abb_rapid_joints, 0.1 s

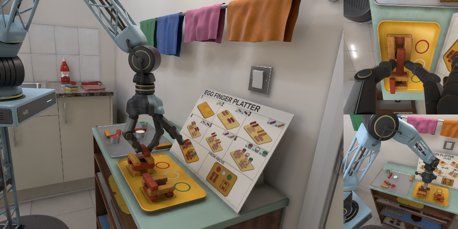R joints 32 31 13 110 -9 39 -36, 636 -226 963, 1 1 -100, 93 37 2, 17, tips 0 -22 176, 30 120 161, 0 18 179, -30 120 160. Torso joints 519. Camera 672 -961 1277, 6 96 -27, 100 -5 5
MoveAbsJ [32.0,31.0,12.8,110.0,-9.0,39.5,-35.8], vmax, fine, tool0;
g_MoveTo 17.1;
Set_thumb [0.0,-22.1,176.2];
Set_index [30.3,120.1,160.8];
Set_middle [0.0,18.3,178.8];
Set_ring [-30.3,120.0,160.3];
Set_torso [518.6];

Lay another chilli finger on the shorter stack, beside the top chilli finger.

MoveAbsJ [34.7,35.6,12.6,101.4,-9.4,43.1,-40.3], vmax, fine, tool0;
g_MoveTo 2.0;
Set_thumb [0.0,-19.8,175.2];
Set_index [30.3,120.0,160.8];
Set_middle [0.0,13.7,177.3];
Set_ring [-30.3,120.9,159.5];
